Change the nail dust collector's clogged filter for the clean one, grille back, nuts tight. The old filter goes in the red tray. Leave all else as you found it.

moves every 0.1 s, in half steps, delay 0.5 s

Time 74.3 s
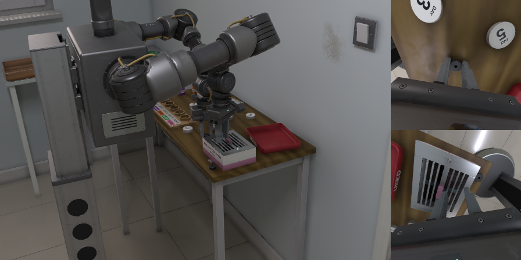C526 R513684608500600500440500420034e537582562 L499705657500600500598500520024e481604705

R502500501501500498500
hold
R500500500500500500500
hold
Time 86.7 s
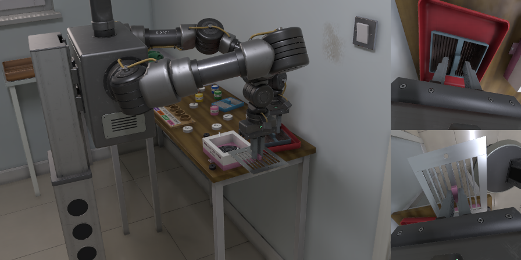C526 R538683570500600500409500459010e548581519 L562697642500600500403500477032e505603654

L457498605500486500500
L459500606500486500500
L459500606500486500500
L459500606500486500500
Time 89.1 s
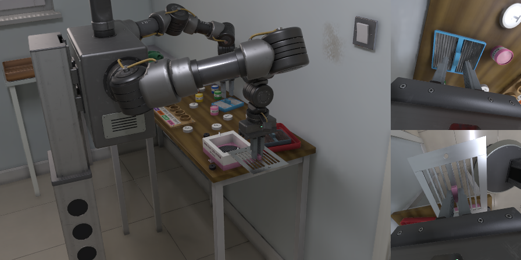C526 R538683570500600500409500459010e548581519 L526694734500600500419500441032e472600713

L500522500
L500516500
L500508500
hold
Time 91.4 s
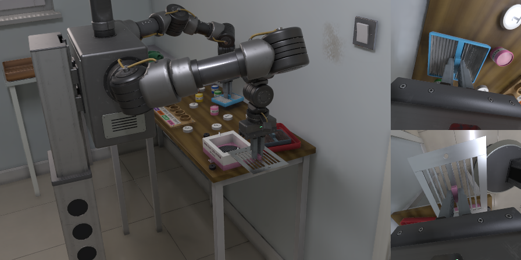C526 R538683570500600500409500459010e548581519 L526693734500600500421500439010e472599714

L490502376499462502500e520486483
L490500376499462502500e527488477
L492498377500460500500e534490471
L492500377499460502500e538490466
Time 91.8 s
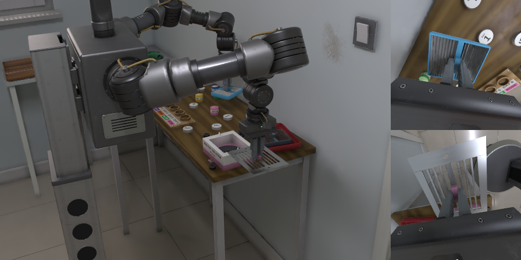C526 R538683570500600500409500459010e548581519 L525681720501600500437501422010e467592717

L492500377499460502500e544500461
L492500377499462502500e547492453
L492498377498462499500e551488445
L491500378500462500500e551494441
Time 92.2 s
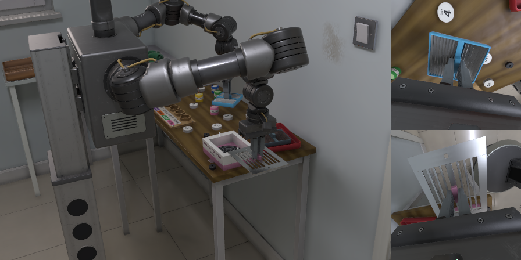C526 R538683570500600500409500459010e548581519 L523681696500600501459501409010e470589714

L490500376500460500500e553504435
L492500377500460500500e554500428
L492500377500462500500e554488413
L492500380500462500500e550488413
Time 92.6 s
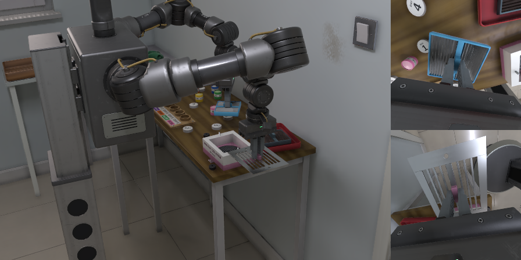C526 R538682570500600500409500459010e548581519 L522681672500600500484500401010e478588706

L491500378500462500500e547498410
L493502385498464499500e541512411
L493508402497474500500e533516422
L495516426499484502500
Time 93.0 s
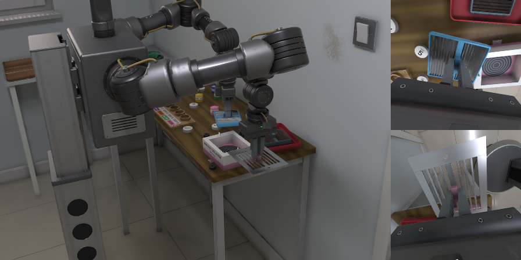C526 R538683570500600500409500459010e548581519 L520681648500600500510500401010e489588693

L497520460
L498518486
L500510500
L499504502498500499500
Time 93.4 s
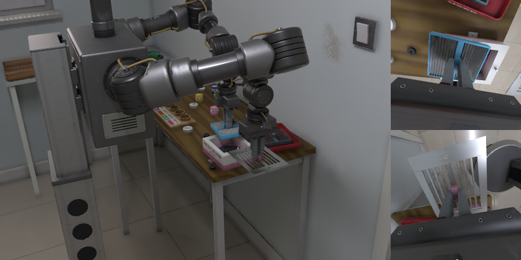C526 R538683570500600500409500459010e548581519 L519681624500600501534500406010e498587675

hold
hold
hold
L500502500
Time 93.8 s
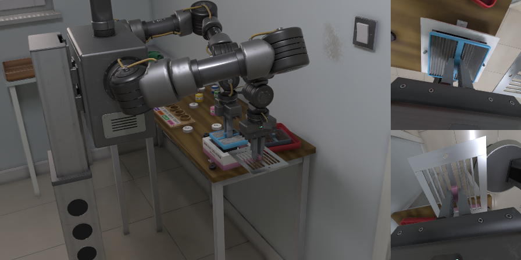C526 R538683570500600500409500459010e548581519 L518685615499600500541501409010e502590667

L502506501
L500508500
L500510500
L500510500
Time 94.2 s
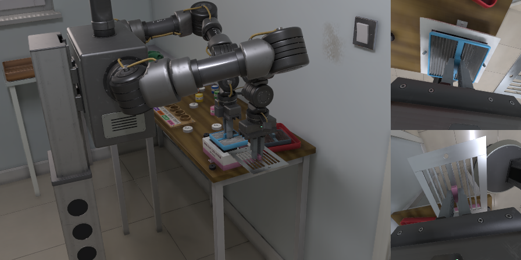C526 R538683570500600500409500459010e548581519 L518685615500600500541500409010e502591668

L499510502
hold
hold
hold
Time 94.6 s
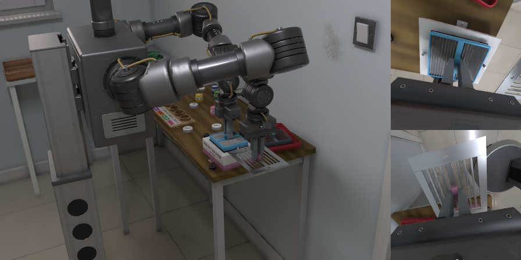C526 R538683570500600500409500459010e548581519 L518686615500600500541500409010e502592668

L500510500
L500520500
L500528500
L500530500
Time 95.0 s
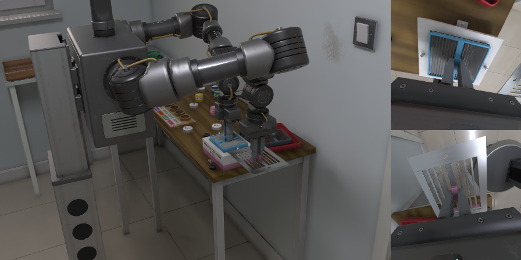C526 R538683570500600500409500459010e548581519 L518688615500600500541500409010e502593668

L500532500
L500530500
L500524500
L500518500
L500514500
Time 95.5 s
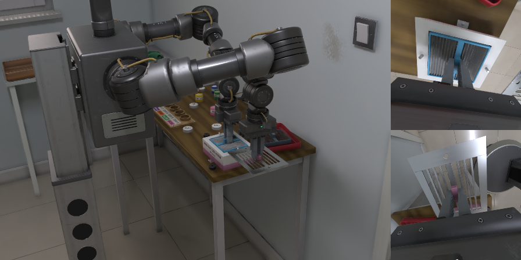C526 R538683570500600500409500459010e548581519 L518691615500600500541500409010e502595667

hold
L500508500
L500502500
L500500500
